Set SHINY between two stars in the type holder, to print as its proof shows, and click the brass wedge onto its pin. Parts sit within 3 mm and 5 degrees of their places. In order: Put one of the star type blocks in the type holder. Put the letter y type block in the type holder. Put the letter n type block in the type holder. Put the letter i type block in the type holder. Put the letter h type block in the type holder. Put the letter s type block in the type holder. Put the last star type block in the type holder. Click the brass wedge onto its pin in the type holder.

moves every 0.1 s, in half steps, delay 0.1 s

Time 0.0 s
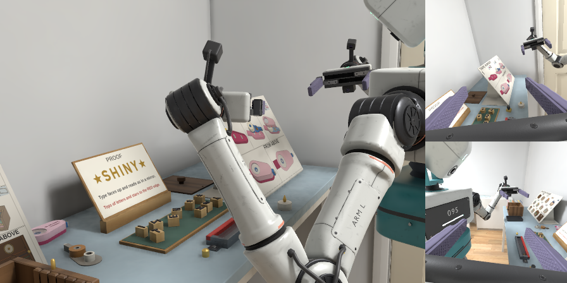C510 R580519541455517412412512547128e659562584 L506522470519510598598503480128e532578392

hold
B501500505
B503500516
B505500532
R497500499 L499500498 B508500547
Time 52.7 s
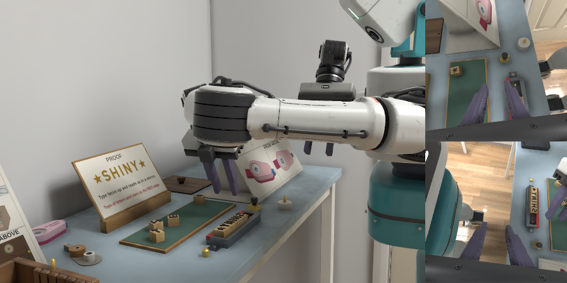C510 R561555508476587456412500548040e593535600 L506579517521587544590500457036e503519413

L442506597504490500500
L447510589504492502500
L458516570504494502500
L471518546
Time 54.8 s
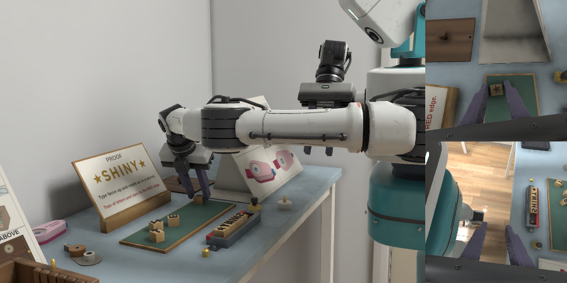C510 R561555508476587456412500548040e592535600 L489591545518586548593500464036e505528443

hold
hold
hold
hold
L500492500
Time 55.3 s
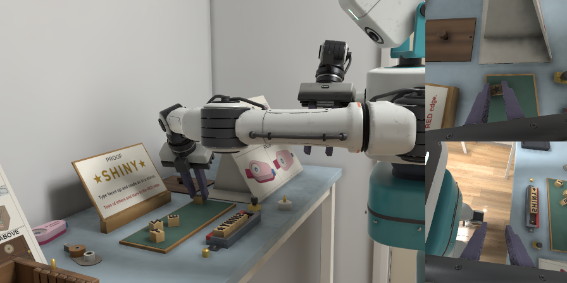C510 R561555508476587456412500548040e592535600 L489590545518586549594500465025e505528442

L500474500
L509456490500502500500
L522442471500504500500
L537450448500506500500
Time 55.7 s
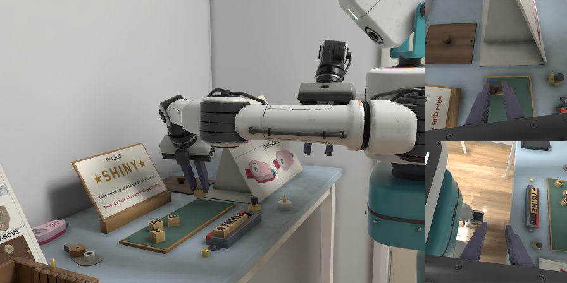C510 R561555508476587456412500548040e592535600 L491583543518585549593501464025e505525441

L556476427498510498500
L567496414498512498500e493486407
L569502410498512498500e499488406
L567506410498510498500
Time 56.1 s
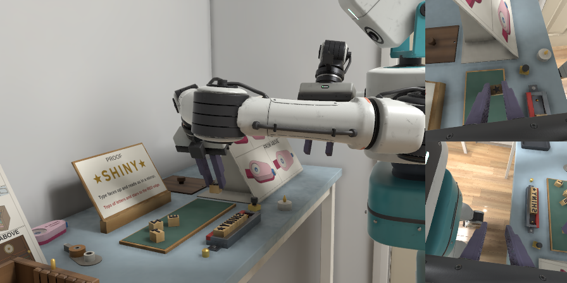C510 R561555508476586456412500548040e593535600 L503578527521586547591501458025e503520424

L565510416498510498500
L554514429498508498500
L539516448
L524516469
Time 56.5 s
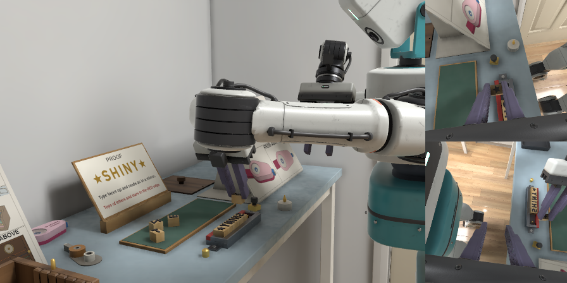C510 R561555508476587456412500548040e593535600 L515580510524586546588501453025e505519406

L511510487500502498500
L504504496
hold
hold
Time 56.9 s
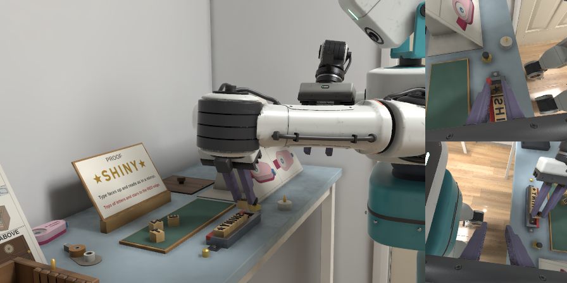C510 R561555508476587456412500548040e592535600 L518582507525585546588500452025e505521402

L498512498
L498524498500502502500
L498526500
L500522500
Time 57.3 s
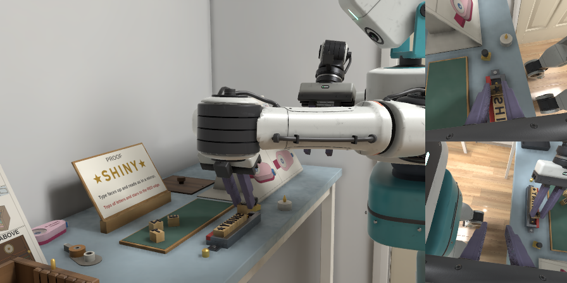C510 R561555508476587456412500548040e592535600 L518585507525586545587500452025e505522401

L500518500
L500514500
L498512498
L498510496
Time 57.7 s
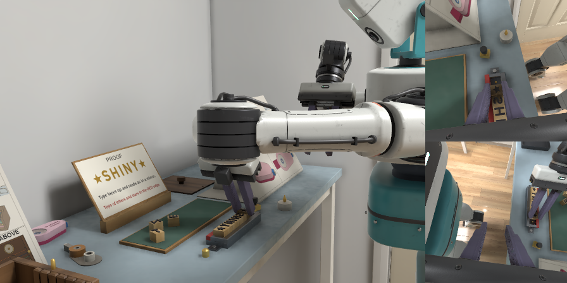C510 R561555508476587456412500548040e592535600 L518589507525586545587501451025e505524402

hold
hold
hold
L500502500498500500511
hold
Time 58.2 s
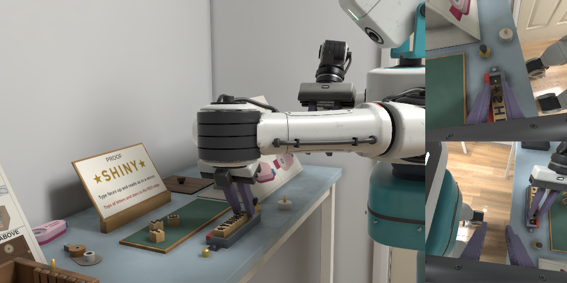C510 R561555508476587456412500548040e592535600 L517590507525586546588501452025e505524401

L500502500500500500500
hold
hold
hold
L500490500
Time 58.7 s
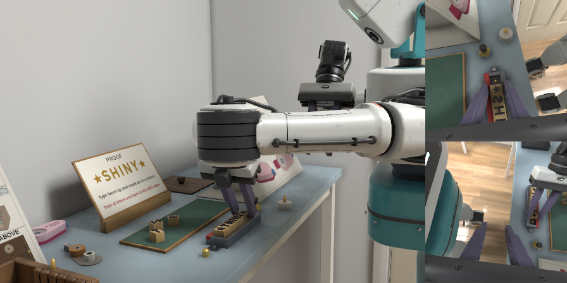C510 R561555508476587456412500548040e592535600 L517590507525586545588500452036e505524401

L500476500
L504460508500498500500e499476510
L508446527498496500500e496462526
L515454553496492502500
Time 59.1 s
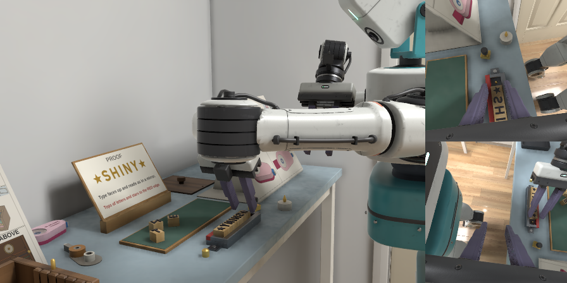C510 R561555508476587456412500548040e592535600 L518585507524586545588500452036e505522402

L526480578494486502500
L529502590494482504500
L529514588494484504500
L522516571496488502500
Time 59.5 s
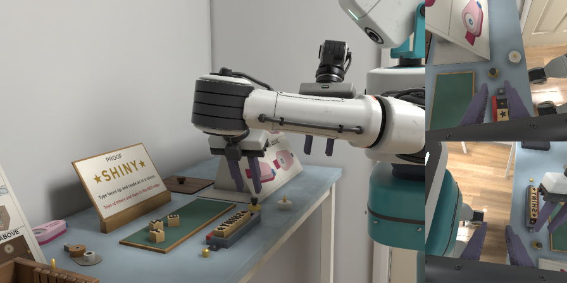C510 R561555508476587456412500548040e592535600 L522580522519588543592500461036e504515418

L513516549
L508512527
L503508512502498502500
hold
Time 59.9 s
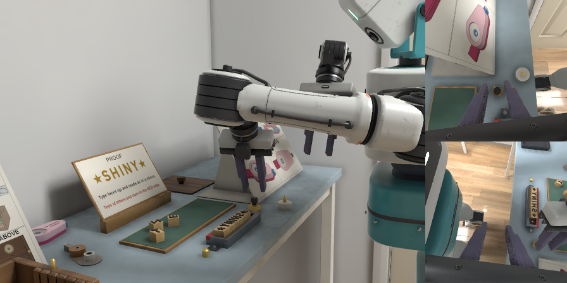C510 R561555508476587456412500548040e592535600 L526583534516589542594499466036e504514431

L500500500500500500500
hold
hold
hold
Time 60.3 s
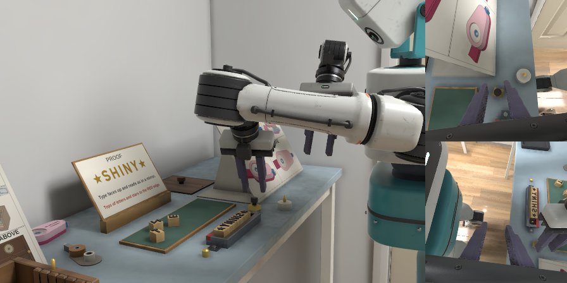C510 R561555508476587456412500548040e592535600 L526583534515589543594500466036e504514432

L502512500
L502524500
L502530500500498500500
L500530500
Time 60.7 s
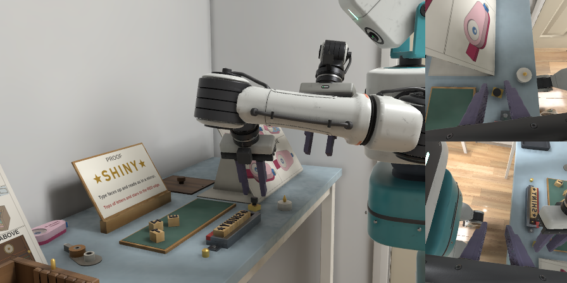C510 R561555508476587456412500548040e592535600 L526587534515589543594500466036e504516432

L500524500
L500518500
hold
hold
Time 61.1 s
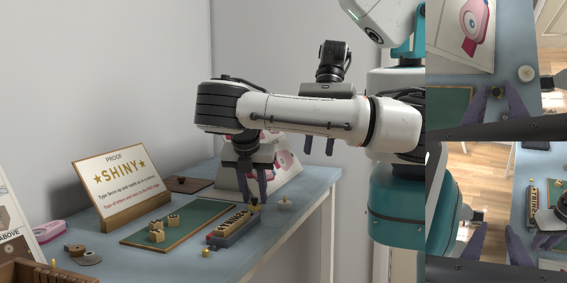C510 R561555508476587456412500548040e592535600 L527591534515589543594500467036e504518433

hold
L500500500500500500464
hold
hold
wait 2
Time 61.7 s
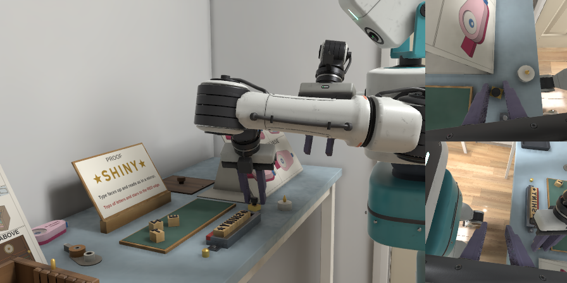C510 R561555508476587456412500548040e592535600 L527591534515589543594500467020e504518433

hold
L500490500
L500472500e502480498
L496446492500496500500e503466486
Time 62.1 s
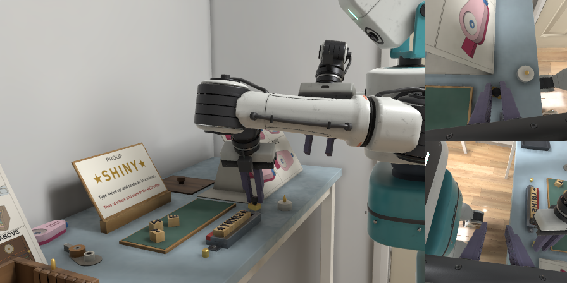C510 R561555508476587456412500548040e592535600 L527590534515589543594500467018e504518433

L490426473500490500500e504456466
L481436445500480500500
L473468416500468500500
L473502412500468500500
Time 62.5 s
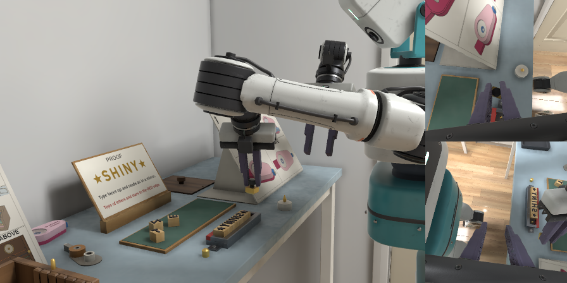C510 R561555508476587456412500548040e593535600 L524577526509589545598500478018e505509425

L480520435498480498500
L488524463498490498500
L495516484
hold
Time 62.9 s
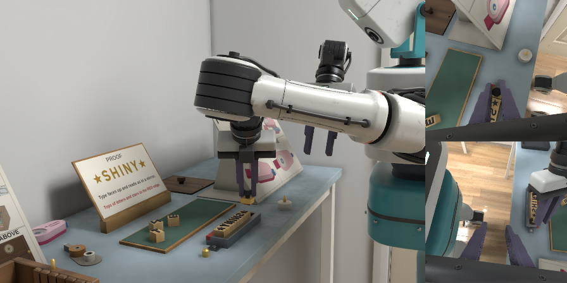C510 R561555508476587456412500548040e593535600 L520580513504589545600500492018e506509410

L500502500
hold
hold
hold
L500512500
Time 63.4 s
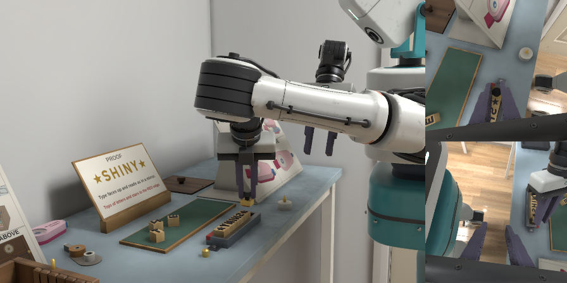C510 R561555508476587456412500548040e592535600 L519581513504589545600500492018e505510409

L502524500
L502526500
L500522500
L500518500
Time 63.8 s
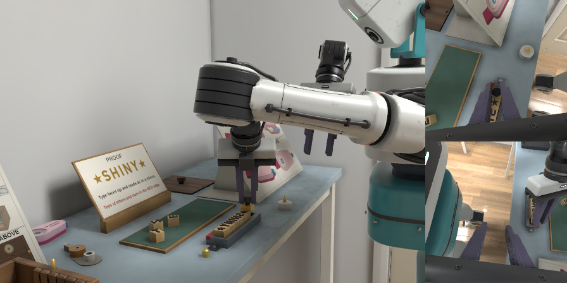C510 R561555508476587456412500548040e592535600 L520585513504589545600500492018e505512410

L500512500500498502500
L500510500
L500510500500500500500e500498502
L500512500
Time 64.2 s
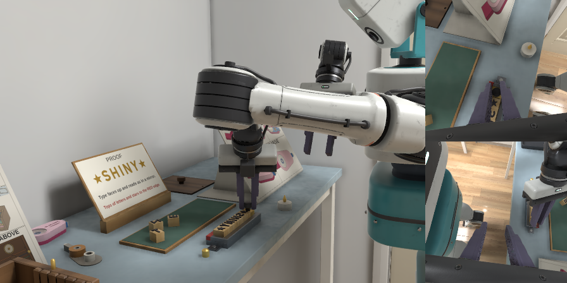C510 R561555508476587456412500548040e592535600 L520588513503589545600501493018e505513410

L500516502
L500520502
L500524502
hold
